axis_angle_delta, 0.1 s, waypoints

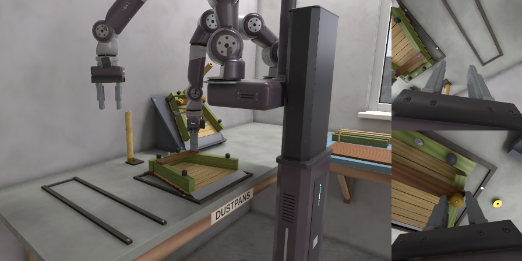R 281 86 90, 0 0 -100, 59 -81 0, 35. L 332 435 289, 1 -1 -100, 71 70 0, 43. Base. Camera -456 922 388, 64 -74 -20, -75 -66 0

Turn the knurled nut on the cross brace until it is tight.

right position: 0.0 0.0 0.0; rotation: -0.76 0.65 -0.01 0.1; gripper: 1.7
left position: 0.0 0.0 0.0; rotation: 0.35 0.16 -0.92 0.5
base: 0.0 0.0 0.0
